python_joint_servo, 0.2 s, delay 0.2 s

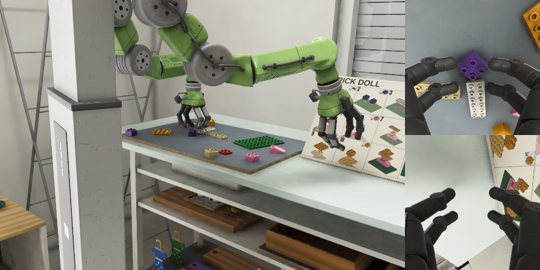R joints 10 -26 55 71 153 91 146, 523 -276 122, 39 -7 -92, 92 -4 40, 44, tips 18 -30 147, 18 30 146, -18 30 146, -18 -30 146. L joints 22 -25 43 74 143 112 45, 378 321 38, 0 0 -100, -25 97 0, 36, tips 18 26 130, 18 -26 130, -18 -26 130, -18 26 131. Torso joints 783. Base. Camera -381 -1041 416, 49 83 -25, 86 -50 2
right.servo_j([0.178, -0.448, 0.961, 1.234, 2.672, 1.590, 2.549])
right.gripper.move(0.044)
right.move_thumb(0.018, -0.030, 0.147)
right.move_index(0.018, 0.030, 0.146)
right.move_middle(-0.018, 0.030, 0.146)
right.move_ring(-0.018, -0.030, 0.146)
left.servo_j([0.392, -0.440, 0.756, 1.291, 2.500, 1.961, 0.790])
left.gripper.move(0.036)
left.move_thumb(0.018, 0.026, 0.130)
left.move_index(0.018, -0.026, 0.130)
left.move_middle(-0.018, -0.026, 0.130)
left.move_ring(-0.018, 0.026, 0.131)
torso.move(0.783)
base.move(0.000, 0.000, 0.000)

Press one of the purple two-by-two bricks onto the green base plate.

right.servo_j([0.177, -0.447, 0.961, 1.233, 2.671, 1.590, 2.549])
left.servo_j([0.391, -0.431, 0.729, 1.284, 2.518, 1.923, 0.811])
left.gripper.move(0.027)
left.move_thumb(0.018, 0.020, 0.130)
left.move_index(0.018, -0.021, 0.130)
left.move_middle(-0.018, -0.021, 0.130)
left.move_ring(-0.018, 0.021, 0.131)
